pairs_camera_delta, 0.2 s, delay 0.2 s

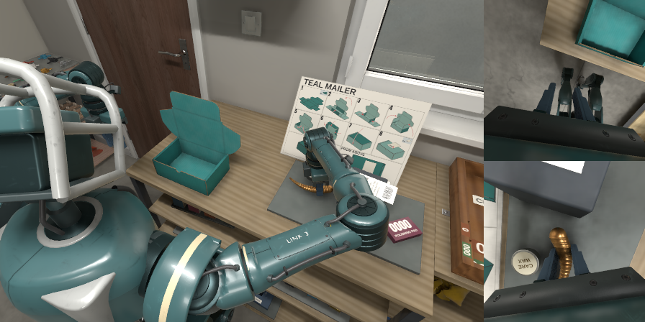R 255 91 865, 22 72 65, -8 68 -73, 26. L -375 -52 779, 3 74 67, 92 25 -31, 34. Base. Camera 701, -2 -73 -69

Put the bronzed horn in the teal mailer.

R: position x=-69 y=-57 z=-50 rotation rx=+0.2 ry=-0.4 rz=-0.3 grip=-2 | L: position x=+0 y=+0 z=+0 | base forward=+0 left=+0 turn_left=+0.0
